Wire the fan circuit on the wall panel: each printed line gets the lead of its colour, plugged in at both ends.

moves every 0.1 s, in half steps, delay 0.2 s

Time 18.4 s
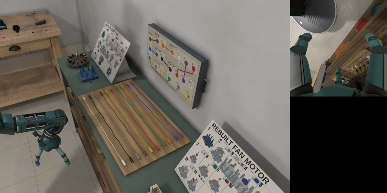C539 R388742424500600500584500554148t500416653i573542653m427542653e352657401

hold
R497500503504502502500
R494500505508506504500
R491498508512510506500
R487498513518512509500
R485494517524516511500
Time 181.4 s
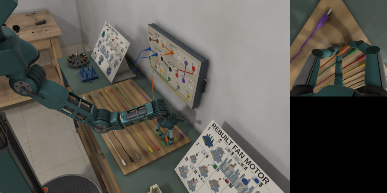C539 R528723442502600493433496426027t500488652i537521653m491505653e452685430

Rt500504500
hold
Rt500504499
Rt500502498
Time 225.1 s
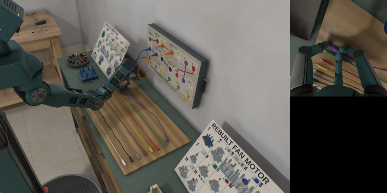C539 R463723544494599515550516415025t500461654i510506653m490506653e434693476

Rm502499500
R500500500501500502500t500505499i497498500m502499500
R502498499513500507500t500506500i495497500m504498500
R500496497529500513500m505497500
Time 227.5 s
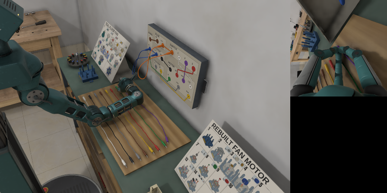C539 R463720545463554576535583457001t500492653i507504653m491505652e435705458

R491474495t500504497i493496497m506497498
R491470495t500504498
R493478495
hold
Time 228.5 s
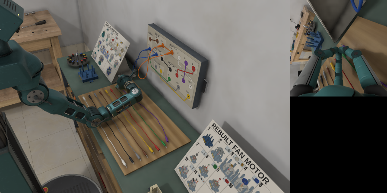C539 R461714544463554576535583457000t500492653i506504653m493504653e433706457

R497496500482502491500t500491499i508505499m493504499
R496496501478502489500t500490500i510506500m492505500
R493496501473500486500i508504501
R492494499467500485500
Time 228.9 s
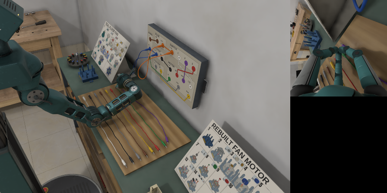C539 R461714544465561571537579451004t500489652i508505652m491505652e433706458

R493494498466502484500i501501500
R494494499466502484500
R494496499466502484500
R497498500466502484500
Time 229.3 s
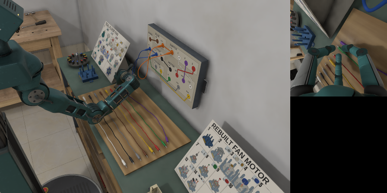C539 R459713543473578556544562435020t500481653i516509653m484509652e434703462

R500498503466502484500t500501500
R504500505466502484500
R505502506466502484500
R504502505468502482500
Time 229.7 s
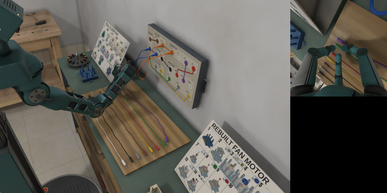C539 R459713542483592535549539422020t500481653i516509652m484509652e434698469

R502500506472502484500
R501500504474502487500
R503500503480500491500
R501500502487500493500
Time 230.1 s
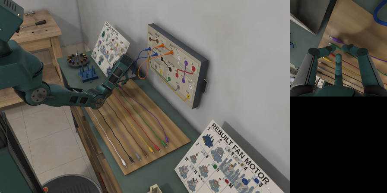C539 R460714543494599512550514415020t500482652i516509653m484509652e434692478

R501500502
hold
hold
Rt500489500i498499500m502499500
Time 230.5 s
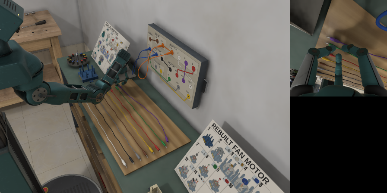C539 R461714543499600502550502414020t500482652i516509653m484509652e433688482

Rt500484500
Rt500483500
Rt500486500
Rt500492500
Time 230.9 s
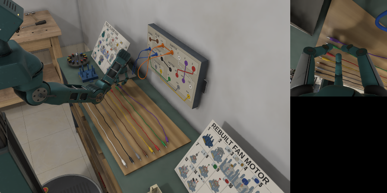C539 R461714543499600502550502414026t500470653i514508653m486508652e433688482

hold
hold
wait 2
R501512507500494500500
R503524513500490500500
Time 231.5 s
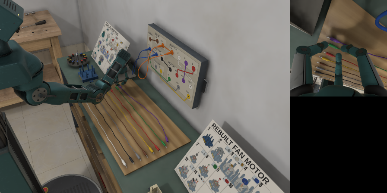C539 R461714543499600502550502414032t500460653i514508652m486508652e433688482

R503530516499488498500
R501530514499488498500
R500526510
R500522503
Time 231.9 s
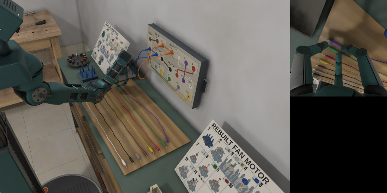C539 R461718545499600501555502417032t500460653i514508652m486508652e433687483

R502518499
R502514499
hold
hold
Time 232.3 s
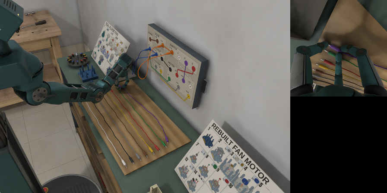C539 R461723546499600501558501418032t500459653i514508652m486508652e433687483

R500504500498500501500t500501499
hold
hold
hold
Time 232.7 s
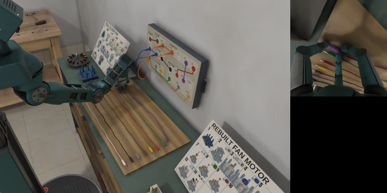C539 R461723547499600501558502418032t500459652i514508652m486508652e433687483

R499504498t500501501m500500501
hold
hold
Rt500499500m499500500
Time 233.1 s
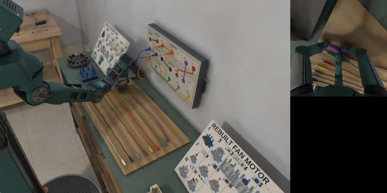C539 R461723547499600501558502418031t500460652i514508652m486508652e433687483

hold
Rt500498500m498501499
hold
Rt500499500i493496500m505497500
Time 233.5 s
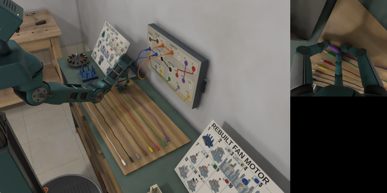C539 R461723546499600501558502418031t500460652i514508652m487508652e433687483

Rt500501500i492495500
Ri492495500
Rt500503500i491495499
hold
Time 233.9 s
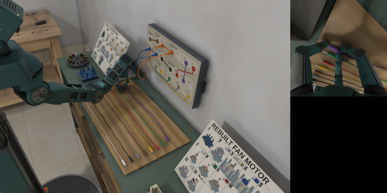C539 R462723546499600501558502418028t500459652i510506653m489507652e433687483

Rt500501500i495497498m502499500
Ri499499497m503498500
Rt500499500i507504500m501499500
Ri508505500
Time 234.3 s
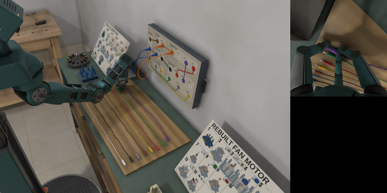C539 R462723546499600501558501418020t500461652i504502653m490506653e433687483

Rt500499500i505503501
Rm498501500
Ri499499500m497502500
Ri499499501
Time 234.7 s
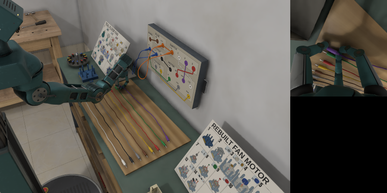C539 R461723546499600501558501418024t500460652i510506652m492505652e433687483

Ri498499501m496502501
Ri498499502m497502502
Rm500500501
Ri500500501m502499500
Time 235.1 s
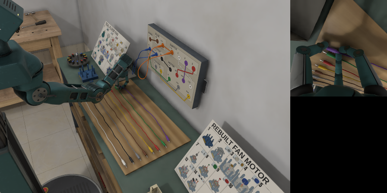C539 R462723546499600501558501418025t500460652i508505652m490506652e433687483

Ri502501501m505497500
Ri498499498m510494497
Ri497498496m513493495
Rm515491492
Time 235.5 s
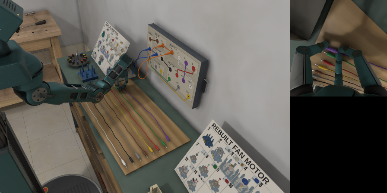C539 R461723546499600501558501418024t500460652i507504653m490506653e433687483

Ri495497495m516491490
Ri493496494m515491489
Rt500501500i491495495m514492490
Rt500502500i490494496m513493491
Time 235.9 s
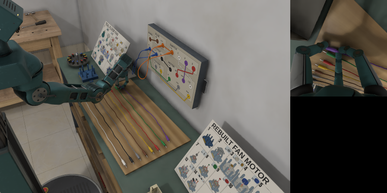C539 R461723546499600501558501418021t500459652i508504651m494504652e433687483

Rm512493491
Rt500503499i490494498m511494491
hold
Rt500499500i499500499m499501501
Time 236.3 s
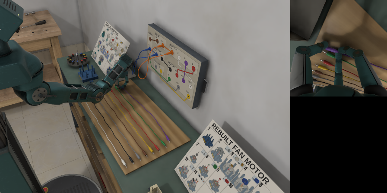C539 R461723546499600501558502418019t500459653i507504651m495503651e433687483

hold
hold
hold
Ri499499500
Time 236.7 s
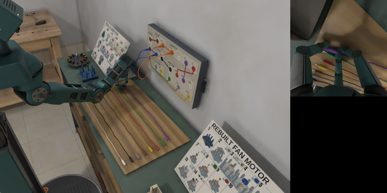C539 R461723546499600501558501418020t500460652i506504652m494504651e433687483

hold
hold
Rt500501500
hold
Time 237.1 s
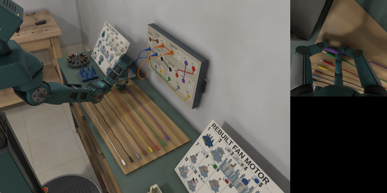C539 R461723546499600501558501418021t500459652i507504652m493504652e433687483

Ri508505501m493504501
hold
Rm493504501
Ri510506502m490506502
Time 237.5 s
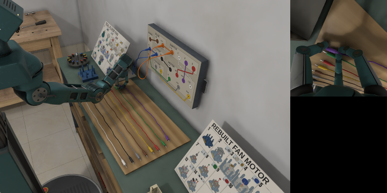C539 R461723546499600501558501418022t500460652i507504652m493504652e433687483

Ri511506502m489507502
Ri512507503m488507503
Ri509505503
Ri504502503m496502503
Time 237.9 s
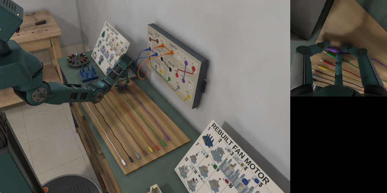C539 R461723546499600501558501418034t500460652i515509652m485509652e433687483

Ri496498502m502499502
hold
hold
hold
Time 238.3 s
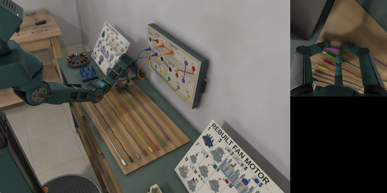C539 R461723546499600501558501418040t500460652i519511654m481511654e433687483

Ri499499500
Rm500500501
R500500500
R499492498m499500500
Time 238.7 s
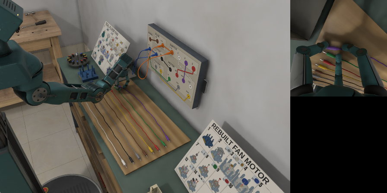C539 R462723546499600501558501418037t500460652i517510655m482510655e433687483

R498482488i497499499m501499500
R495472478
R494472474
R497476477
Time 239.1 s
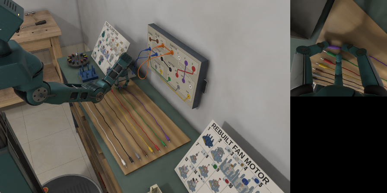C539 R461721546499600501558501418037t500460652i516509655m482510655e433687483

R500486487
hold
hold
hold
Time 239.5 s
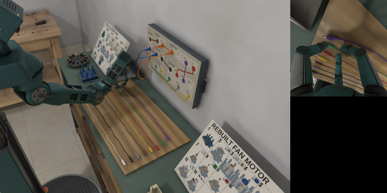C539 R460716541499600501558502418034t500460652i515508654m484510655e433689481

Rt500510500i498499498m504498497
Rt500511504
Rt500511503i498499499m504498498
Rt500514501
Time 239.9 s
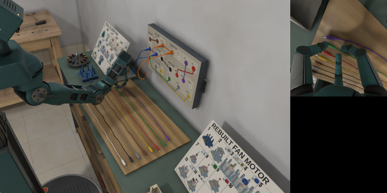C539 R460716541499600501558501418032t500462652i514508653m484509654e433689481

Rt500519497
Rt500516497
hold
hold
